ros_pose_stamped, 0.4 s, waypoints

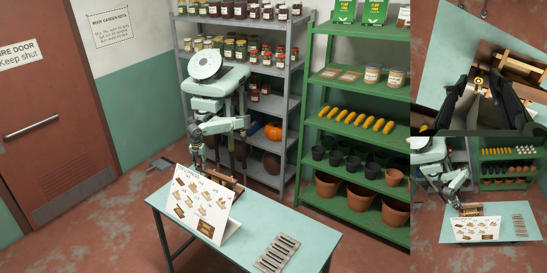R 605 170 966, -1 1 -100, -20 98 1, 47. Base. Camera 1846 1038 2105, -71 -46 -53, -49 87 -10
pose: {position: {x: 0.6046, y: 0.1700, z: 0.9659}, orientation: {x: 0.100, y: -0.995, z: -0.003, w: 0.003}}
gripper: {position: 0.0466}
base: {forward: 0.0000, left: 0.0000, turn_left: 0.000}

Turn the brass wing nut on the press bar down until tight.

pose: {position: {x: 0.6050, y: 0.1701, z: 0.9654}, orientation: {x: 0.510, y: -0.860, z: -0.004, w: 0.001}}
gripper: {position: 0.0538}
base: {forward: 0.0000, left: 0.0001, turn_left: 0.000}
